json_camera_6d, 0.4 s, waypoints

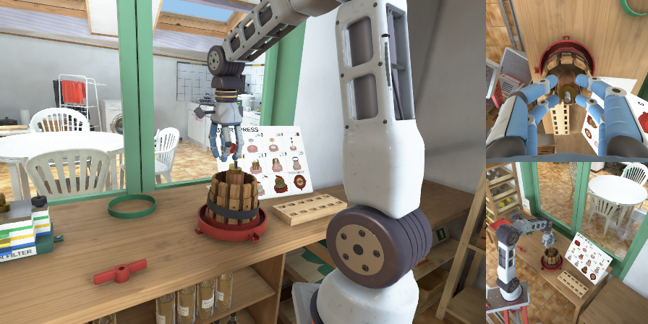R -50 -23 797, -2 95 31, -54 -27 80, 27, tips 18 -22 147, 18 22 147, -18 22 147, -18 -21 147. Camera 437, 7 -96 -28
{"arm": {"position": [-0.050, -0.023, 0.797], "rotation": [-0.842, 0.146, -0.518, -0.538, -0.273, 0.797], "gripper": 0.027, "thumb": [0.018, -0.022, 0.147], "index": [0.018, 0.022, 0.147], "middle": [-0.018, 0.022, 0.147], "ring": [-0.018, -0.021, 0.147]}}

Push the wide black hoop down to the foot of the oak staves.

{"arm": {"position": [-0.109, 0.055, 0.784], "rotation": [-0.839, 0.255, -0.481, -0.540, -0.277, 0.795], "gripper": 0.028, "thumb": [0.018, -0.022, 0.147], "index": [0.018, 0.022, 0.147], "middle": [-0.018, 0.021, 0.147], "ring": [-0.018, -0.021, 0.147]}}
